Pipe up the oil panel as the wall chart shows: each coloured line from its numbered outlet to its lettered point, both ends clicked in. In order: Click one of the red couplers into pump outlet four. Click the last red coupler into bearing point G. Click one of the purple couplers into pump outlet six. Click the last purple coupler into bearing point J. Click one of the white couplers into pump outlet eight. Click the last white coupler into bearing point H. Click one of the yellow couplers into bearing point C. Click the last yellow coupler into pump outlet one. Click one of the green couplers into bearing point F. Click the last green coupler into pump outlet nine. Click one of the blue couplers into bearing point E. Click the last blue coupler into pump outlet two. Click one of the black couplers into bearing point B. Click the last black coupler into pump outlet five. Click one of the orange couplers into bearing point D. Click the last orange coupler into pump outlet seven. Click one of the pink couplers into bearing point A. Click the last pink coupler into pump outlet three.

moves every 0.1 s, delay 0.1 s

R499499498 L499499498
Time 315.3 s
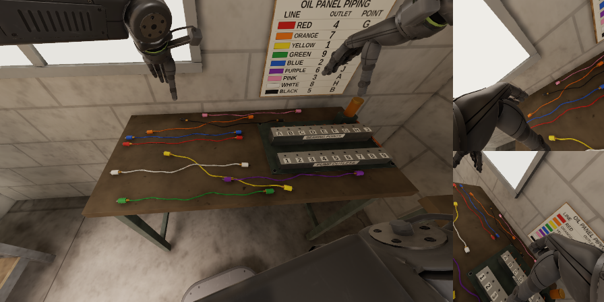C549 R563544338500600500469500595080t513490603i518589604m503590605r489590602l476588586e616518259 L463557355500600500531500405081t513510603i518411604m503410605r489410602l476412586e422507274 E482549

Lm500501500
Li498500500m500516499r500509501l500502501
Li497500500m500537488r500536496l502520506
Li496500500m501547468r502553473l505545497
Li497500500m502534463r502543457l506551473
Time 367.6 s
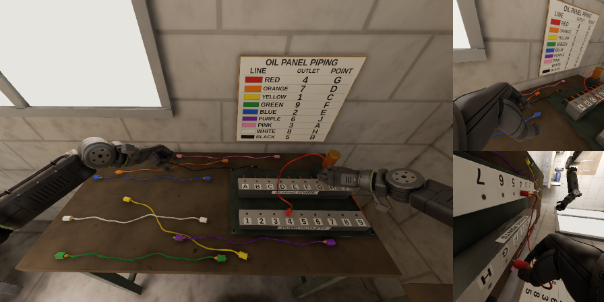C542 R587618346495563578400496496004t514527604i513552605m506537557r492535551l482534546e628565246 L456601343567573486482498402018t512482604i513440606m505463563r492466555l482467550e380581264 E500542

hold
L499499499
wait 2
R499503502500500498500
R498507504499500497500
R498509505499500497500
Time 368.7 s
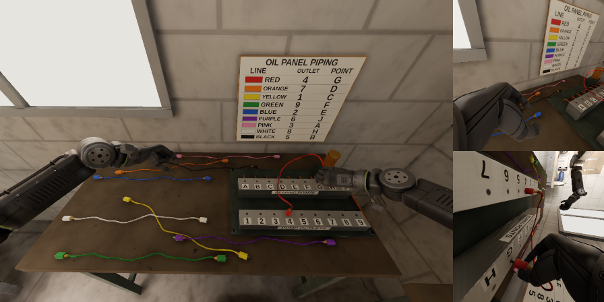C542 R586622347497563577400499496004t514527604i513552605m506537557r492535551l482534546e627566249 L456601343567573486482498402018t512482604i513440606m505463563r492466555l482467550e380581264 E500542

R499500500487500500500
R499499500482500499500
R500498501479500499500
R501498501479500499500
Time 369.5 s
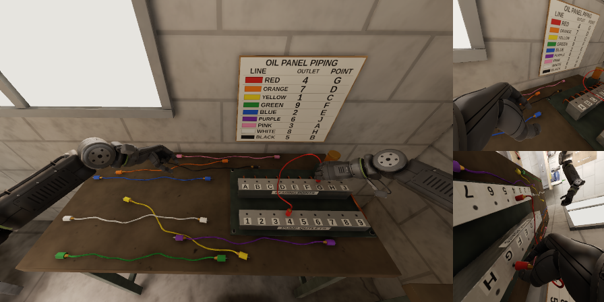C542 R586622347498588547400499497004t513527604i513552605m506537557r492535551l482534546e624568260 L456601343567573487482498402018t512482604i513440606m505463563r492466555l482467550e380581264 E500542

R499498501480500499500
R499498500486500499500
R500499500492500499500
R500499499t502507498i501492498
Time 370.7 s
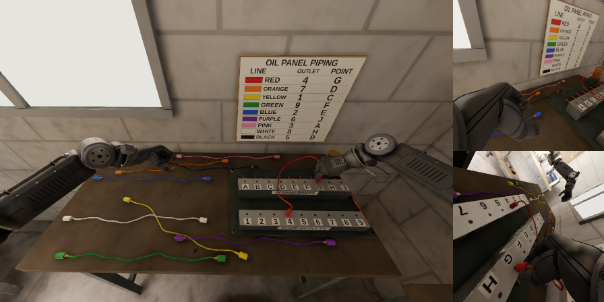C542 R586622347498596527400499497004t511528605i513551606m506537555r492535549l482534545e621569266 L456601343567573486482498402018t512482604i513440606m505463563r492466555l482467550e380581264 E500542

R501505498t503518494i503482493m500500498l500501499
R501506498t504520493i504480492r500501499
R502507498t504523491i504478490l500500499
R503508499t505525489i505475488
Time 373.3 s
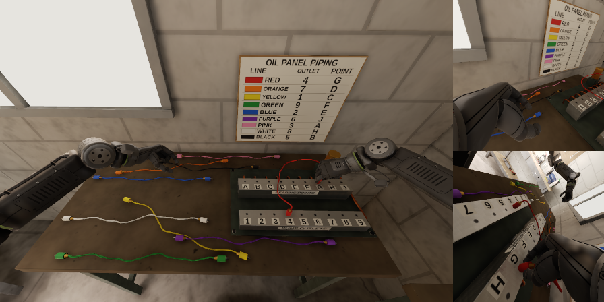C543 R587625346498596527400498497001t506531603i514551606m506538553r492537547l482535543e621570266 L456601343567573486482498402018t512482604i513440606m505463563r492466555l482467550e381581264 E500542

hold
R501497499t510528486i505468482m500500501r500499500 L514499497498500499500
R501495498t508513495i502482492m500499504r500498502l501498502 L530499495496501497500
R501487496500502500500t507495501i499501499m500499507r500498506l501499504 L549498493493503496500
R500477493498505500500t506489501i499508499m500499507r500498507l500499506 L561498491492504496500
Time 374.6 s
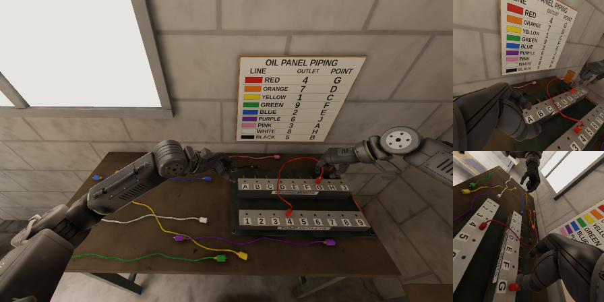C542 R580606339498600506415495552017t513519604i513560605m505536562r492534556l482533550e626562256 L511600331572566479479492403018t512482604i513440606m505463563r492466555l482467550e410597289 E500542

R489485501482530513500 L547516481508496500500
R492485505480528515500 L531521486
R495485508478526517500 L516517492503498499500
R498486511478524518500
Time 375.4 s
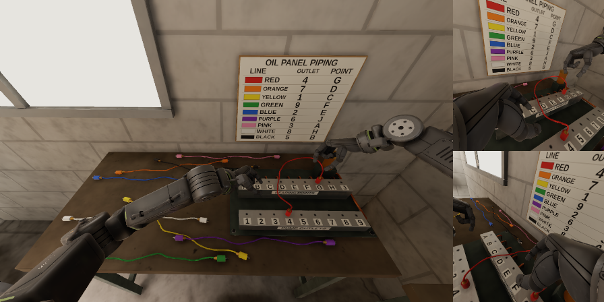C543 R576599343455585475460506592017t513519604i513560605m505536562r492534556l482533550e624562260 L525607326573567487483499401018t512482604i513440606m505463563r492466555l482467550e421606288 E500542

R501509501493515511500
hold
hold
hold
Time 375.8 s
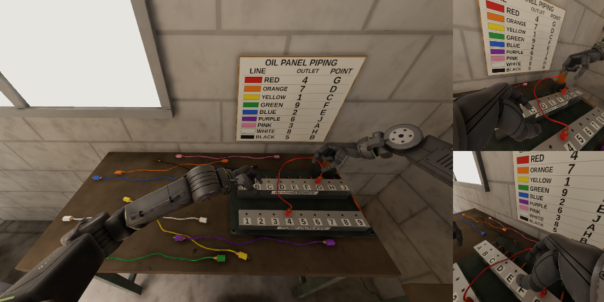C542 R576601344443579476472508596017t513519604i513560605m505536562r492534556l482533550e624563259 L525607326573567487483499401018t512482604i513440606m505463563r492466555l482467550e421606288 E500542

R499499499
hold
B498497496
B491487486
B482473473
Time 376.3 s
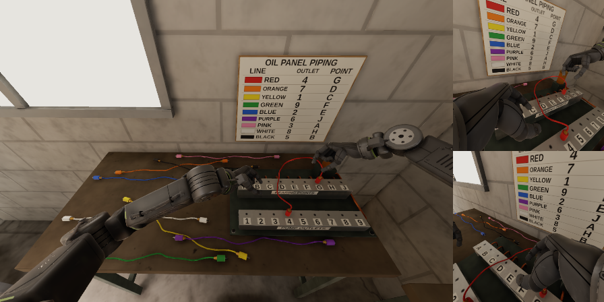C543 R577601343444579476472509596017t513519604i513560605m505536562r492534556l482533550e627563256 L525607326573567487483499401018t512482604i513440606m505463563r492466555l482467550e424605287 E500542

B475462462
B471456456
B471456456
B475462462
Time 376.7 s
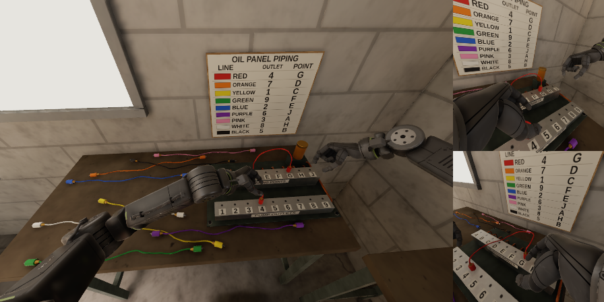C543 R577601343443579476472508596017t513519604i513560605m505536562r492534556l482533550e625563258 L525607326573567487483499401018t512482604i513440606m505463563r492466555l482467550e422606288 E500542

L494500501500500500500 B482473472
B491488486
hold
hold
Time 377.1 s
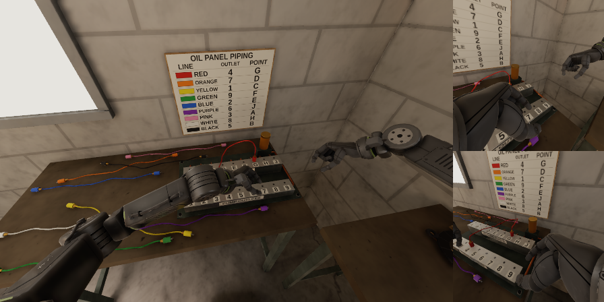C542 R575601345443579477472508596017t513519604i513560605m505536562r492534556l482533550e622563261 L523607327572568487483499401018t512482604i513440606m505463563r492466555l482467550e418605289 E500542

hold
hold
hold
hold
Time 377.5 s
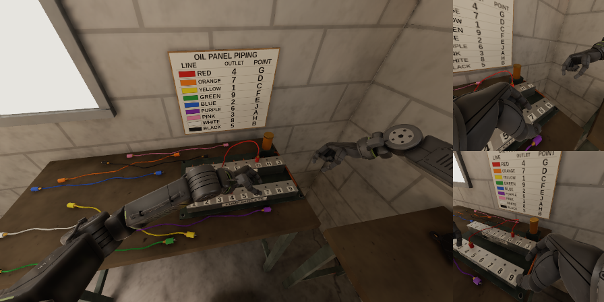C543 R577601344443579476472508596017t513519604i513560605m505536562r492534556l482533550e625563258 L525607326573568487483499401018t512482604i513440606m505463563r492466555l482467550e422605288 E500542

hold
hold
hold
hold
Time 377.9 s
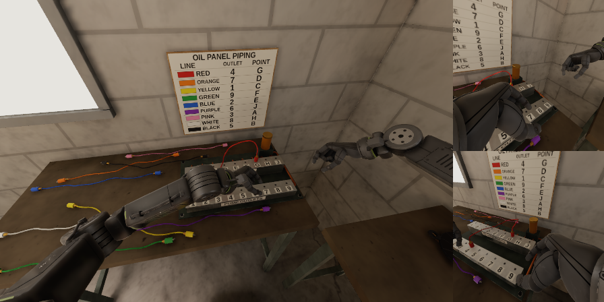C543 R576601344443579476472508596017t513519604i513560605m505536562r492534556l482533550e625563259 L525607326573567487483499401018t512482604i513440606m505463563r492466555l482467550e421605288 E500542

hold
hold
L501511500501496502500
L503523500502492504500
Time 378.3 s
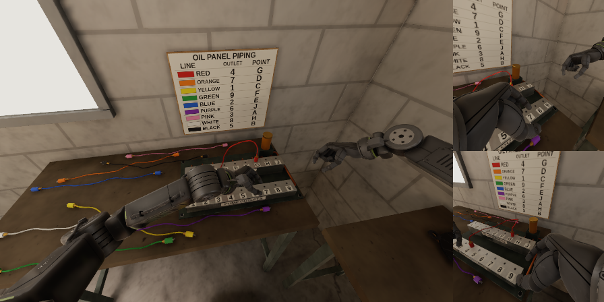C542 R576601344443579476472508596017t513519604i513560605m505536562r492534556l482533550e624563259 L525607326572568487483499401018t512482604i513440606m505463563r492466555l482467550e421606288 E500542

L501538496504487504500
L498547491506484504500
L494548488508483502500
L493542487509483501500e506529463
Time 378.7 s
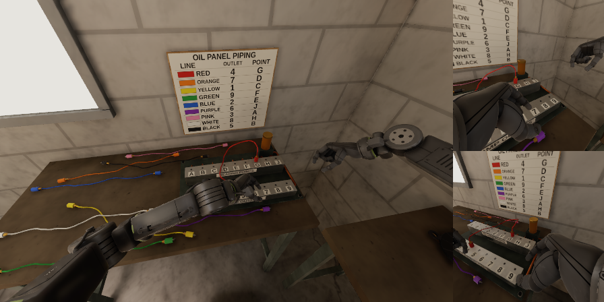C543 R576601344443579476472508596017t513519604i513560605m505536562r492534556l482533550e624563259 L525617326571571498495502400018t512482604i513440606m505463563r492466555l482467550e424612283 E500542

L496533489509486501500
L501525492507489501500
L504518497505493501500
L506513499503495501500
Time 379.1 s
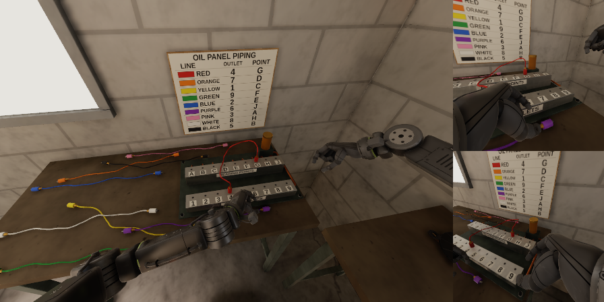C542 R576601344443579476472508596017t513519604i513560605m505536562r492534556l482533550e625563259 L524631324568571518513512402018t512482604i513440606m505463563r492466555l482467550e427622271 E500542

hold
L501503499
hold
L499500499
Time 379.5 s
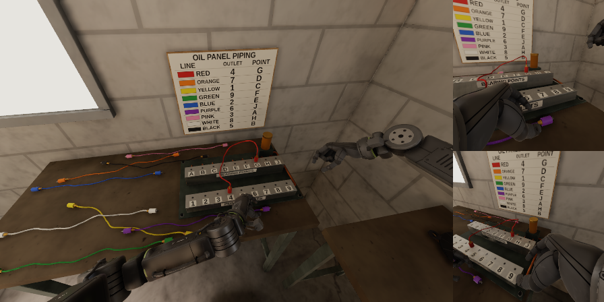C542 R576601344443579476472508596017t513519604i513560605m505536562r492534556l482533550e624563259 L526633324567571521516514402018t512482604i513440606m505463563r492466555l482467550e429623269 E500542

hold
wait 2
L507507502t500498500i500502499
L515514504t501495500i501507499m500500499
L519519505t500498500i500503500
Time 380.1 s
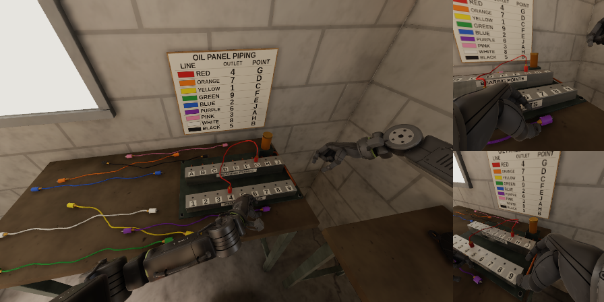C542 R576601344443579476472508596017t513519604i513560605m505536562r492534556l482533550e625563259 L528636325567571521516514402014t513480604i513442605m505463562r492466555l482467550e431624269 E500542

L517520504t500499500
L512518503t500494499i500505499m500500499r500500499l501500499
L507514501t500499500i500499500m500500501r500499500l501500500
L503509500m500500501r500500501
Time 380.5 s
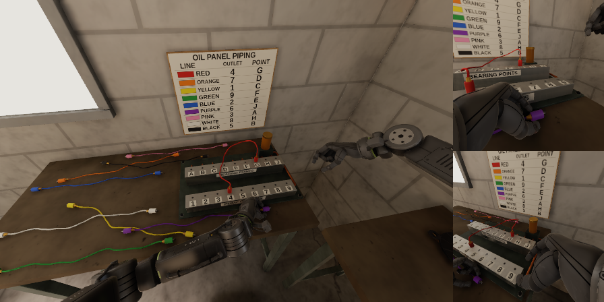C542 R576601344443579476472508596017t513519604i513560605m505536562r492534556l482533550e624563259 L533642326567571521516514402008t514475604i513446605m505464562r492466555l482467549e436625268 E500542

Lr500500501l500500501
L500504500499500500500t497504501
L500503500e499498504
Lt495505501
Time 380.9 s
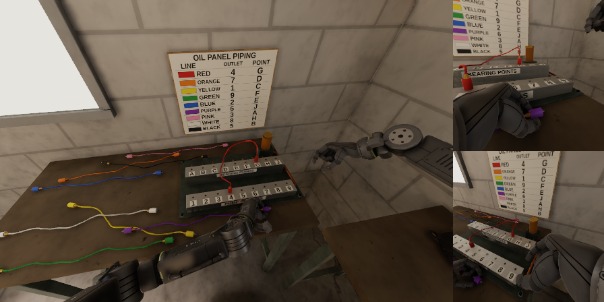C542 R576601344443579476472508596017t513519604i513560605m505536562r492534556l482533550e625563260 L533642326567571521516514402009t516474604i513443605m505463562r492466556l482467550e437625269 E500542

L500503500500500500500t494506501i499500500
hold
Lt493507502
Lt496500501i500504500
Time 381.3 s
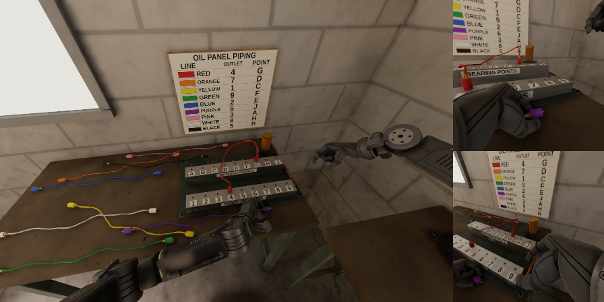C542 R576601344443579476472508596017t513519604i513560605m505536562r492534556l482533550e625563260 L533642326568571520516513402009t516474604i513444605m505463562r492466556l482467550e436624270 E500542

Lt497499501
Lt497498500i501505500
Lt496497500
Lt496499500i501504499r500500499
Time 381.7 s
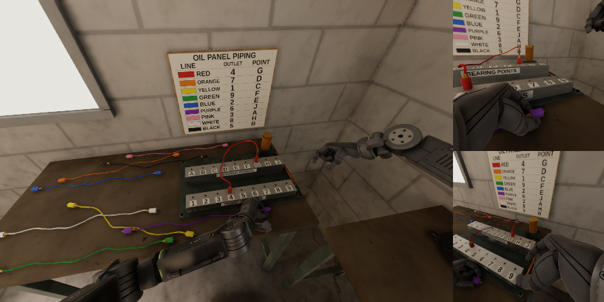C542 R576601344443579476472508596017t513519604i513560605m505536562r492534556l482533550e624563260 L533643326568571520516513402005t517472604i513447606m505463562r492466556l482467550e436624270 E500542

Lt496495498i501509497m500500498r500500498l500500498
Lt497491497i502513496m500500497r500500497
Ll501500498
Lt497490497m500500497r500500498l501499498
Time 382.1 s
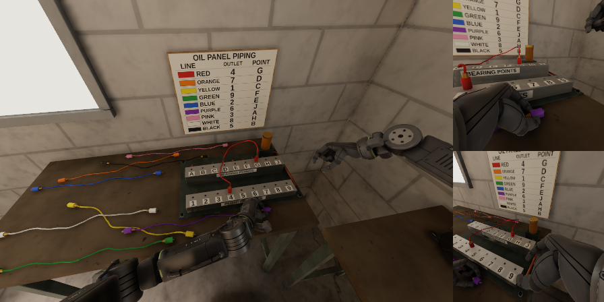C542 R576601344443579476472508596017t513519604i513560605m505536562r492534556l482533550e624563260 L533643326567571520516513402004t517472604i514449605m505463560r492466553l482467548e436624269 E500542

Lr500500498
Lm500500497r500500498l500500498
hold
Li501511496m500500497r500500498l500500498
hold
L500499500500501501500
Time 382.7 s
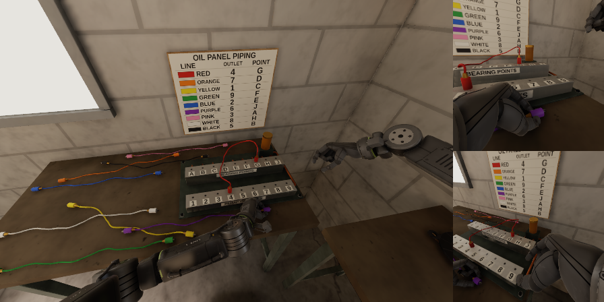C542 R576601344443579476472508596017t513519604i513560605m505536562r492534556l482533550e624563260 L533643326567571520516513402003t517472604i513449605m506463555r492466550l482466545e436624269 E500542

L501489502499505506500t496492498i501510497m500500498r500499498l500499498
L502476503499510511500i501509497
L503467503499515515500t498493498i501507498m500499498
L504466502500518516500t500495499i500503499m500499500r499499499
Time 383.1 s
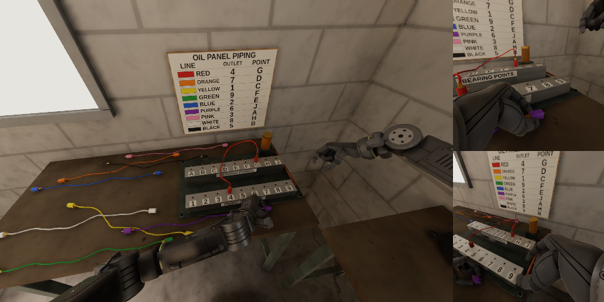C542 R576601344443579476472508596017t513519604i513560605m505536562r492534556l482533550e624563259 L534639327563576515508513401004t514473604i513449605m506463553r492465548l482466543e436622273 E500542

L505469503501519516500t501496499m500500502r499499501l500500501
L505473503502520515500t502495499i501504499l500500502
L505477504503521514500t502494498i501506498e501467535
L506480505504521513500t501496499i501504499m500500501r500500501
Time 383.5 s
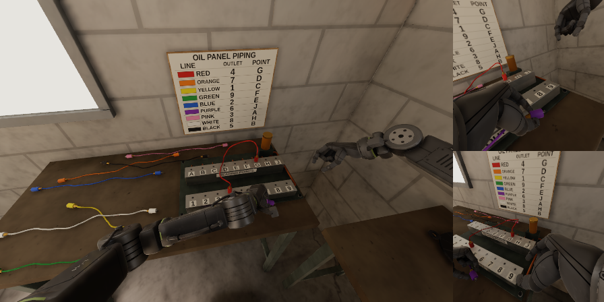C542 R576601344443579476472508596017t513519604i513560605m505536562r492534556l482533550e624563259 L535628328549587503481514403005t515473604i513448605m506463555r491465549l482466545e437611288 E500542

L506483505505522511500m500500502
L506486504506522510500
L505488505507522510500i500504499l501501501
L504489505507521510500r500501501
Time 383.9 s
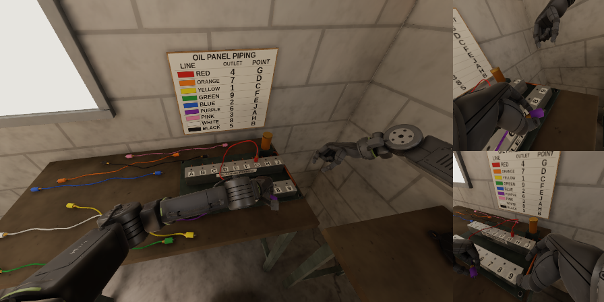C542 R576601344443579476472508596017t513519604i513560605m505536562r492534556l482533550e624563259 L537624329537593498455516412005t515473604i513448605m506463557r491465550l482466545e437601296 E500542

L503489506508520511500
L502489505509519512500
L499490506511518513500
L497490506512517514500
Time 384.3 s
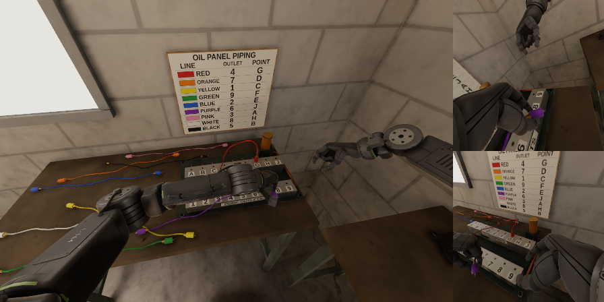C543 R576601344443579476472508596017t513519604i513560605m505536562r492534556l482533550e624563259 L538621332523597501434516426005t516473604i513448605m506463557r491466551l482467546e438593302 E500542

L495490506513515514500
L494490506514513515500
L492490506515512515500e503475511
L491490506516510515500
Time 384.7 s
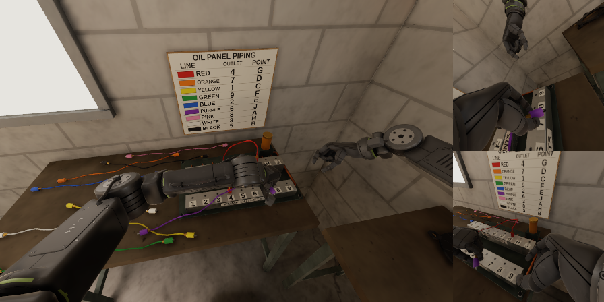C543 R576601344443579476472508596017t513519604i513560605m505536562r492534556l482533550e624563259 L536618334510599512422515439005t516473604i513448605m506463557r491466551l482467546e439587305 E500542

L489491506517509515500
L488491506518509515500
L488493506518508515500
L488494505519508514500
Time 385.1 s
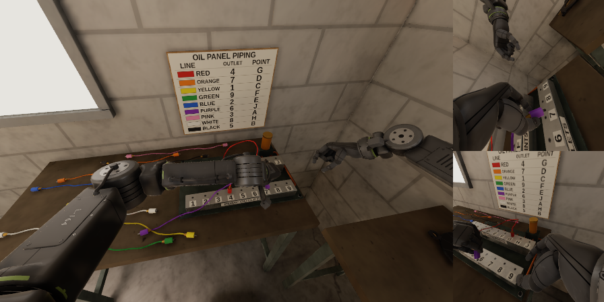C543 R576601344443579476472508596017t513519604i513560605m505536562r492534556l482533550e624563259 L532615338493594534413511452005t516473604i513448605m506463557r491466551l482467546e439578308 E500542

L488498505519508514500
L488500505520509513500
L488506505520509512500
L488510504519510511500
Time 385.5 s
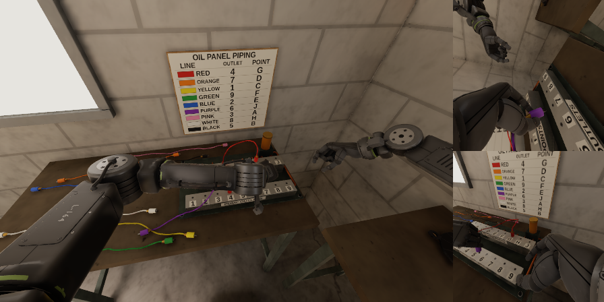C542 R576601344443579476472508596017t513519604i513560605m505536562r492534556l482533550e624563259 L528615340484582555407507463005t516473604i513448605m506463557r491466551l482467546e438576309 E500542

L490517503518509509500
L492522502515509507500e495507497
L495522500511507505500e497508497
L496518499507505503500
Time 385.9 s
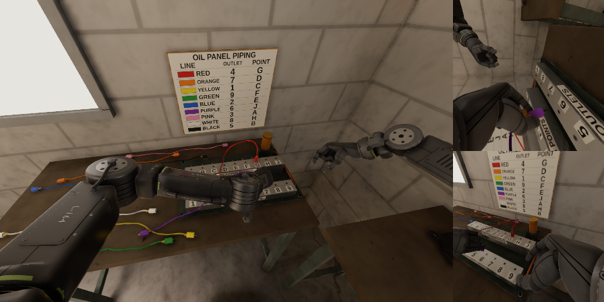C543 R576601344443579476472508596017t513519604i513560605m505536562r492534556l482533550e624563259 L525621342484569571404504474005t516473604i513448605m506463557r491466551l482467546e436578308 E500542

L498511499
L498505499
hold
hold
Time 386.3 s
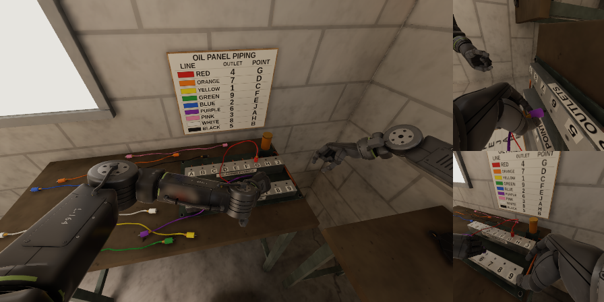C543 R576601344443579476472508596017t513519604i513560605m505536562r492534556l482533550e624563259 L525624342484567573403503476005t516473604i513448605m506463557r491466551l482467546e436579307 E500542

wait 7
L499503501500500501500
L499506503499500503500
L499508503t500495499
L499507502
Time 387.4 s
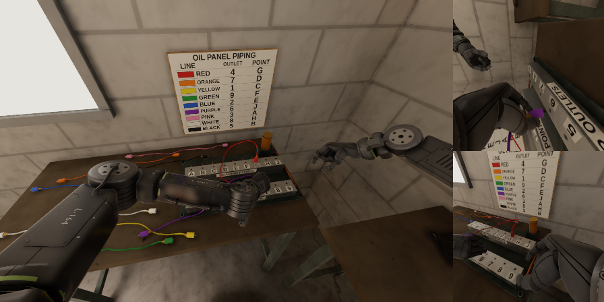C542 R576601344443579476472508596017t513519604i513560605m505536562r492534556l482533550e624563259 L525625343483567573403502476005t516473604i513448605m506463557r491466551l482467546e436579307 E500542

L499506500
L499504500499500500500
L499502500492500498500
L499499500485500496500
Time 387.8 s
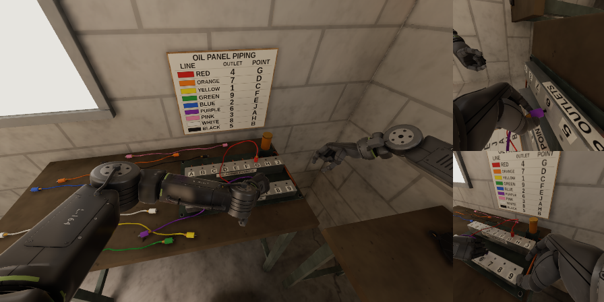C542 R576601344443579476472508596017t513519604i513560605m505536562r492534556l482533550e624563259 L525627343483567572403500476005t516472604i513448605m506463557r491466551l482467546e436580307 E500542

L498498501480500495500
L498498502478500495500
L498498502477500494500e496484504
L498498502477500494500
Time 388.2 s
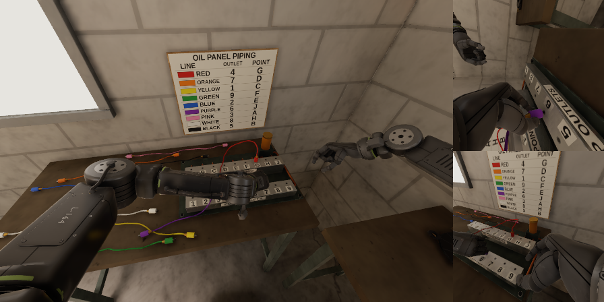C542 R576601344443579476472508596017t513519604i513560605m505536562r492534556l482533550e624563259 L525627344486582555403500476005t515472604i513448605m506463557r491466551l482467546e434576308 E500542

L499497502477500494500t498496499i501507499r500499499
L499497502478500494500
L499498501484500495500
Lt499494499i501508498
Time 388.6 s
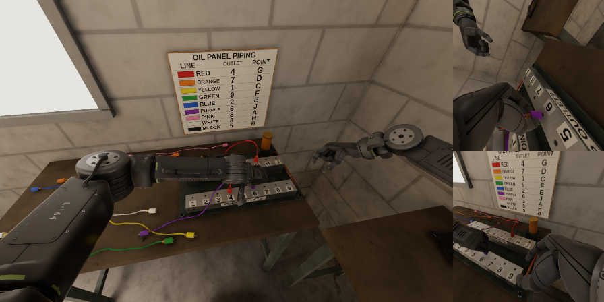C543 R576601344443579476472508596017t513519604i513560605m505536562r492534556l482533550e624563259 L525627344492594532403500476005t513473605i513448606m506463557r491465550l482467546e434572309 E500542

hold
hold
hold
Lt501492498i501508498
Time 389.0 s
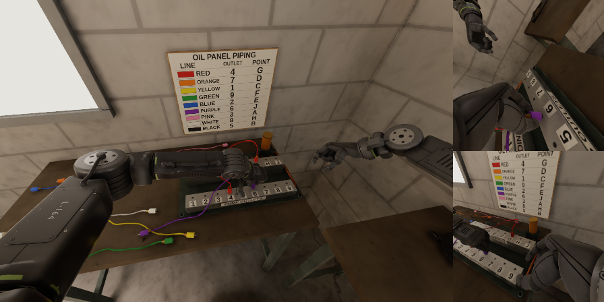C543 R576601343443579476472508596017t513519604i513560605m505536562r492534556l482533550e624563259 L525627344494596527403501476005t512473605i513449606m506463557r491465550l482467546e433572309 E500542

hold
hold
hold
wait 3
L500500498499500501500t501488496i502512496m500500499l500499499
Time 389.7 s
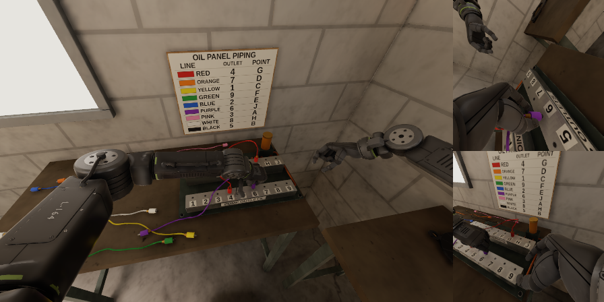C543 R576601344443579476472508596017t513519604i513560605m505536562r492534556l482533550e624563259 L525627344494596527403500476005t512473605i513449606m506463557r491465550l482467546e433572309 E500542

L500500497499500503500t502486495i503515495m500500498r500500499
L500501498r500499498l500499498
L500502498t502486496m500500498
L499505498t502485495i502516494r500499498
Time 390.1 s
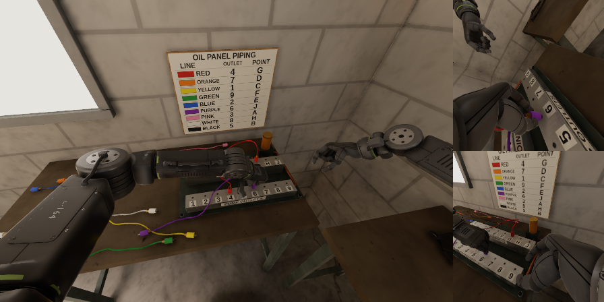C543 R576601344443579476472508596017t513519604i513560605m505536562r492534556l482533550e624563259 L525627343491596527403498476004t512472605i514449606m506463555r492464548l482465544e435572309 E500542

L498506498t502482494i502519493m500499498l500500499
L497508498t503479492i503521491
L496508498t504477491i504523490
Lt505475489i505525488
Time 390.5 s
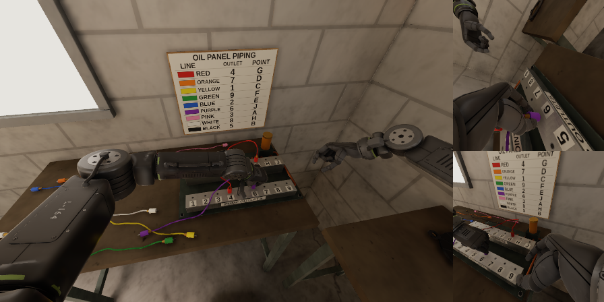C542 R576601344443579476472508596017t513519604i513560605m505536562r492534556l482533550e624563259 L525629343492596527403498476004t510472604i513450606m506462553r492464547l482465543e435573309 E500542

Lt506472487i506528486
L497506500t506473488
hold
hold
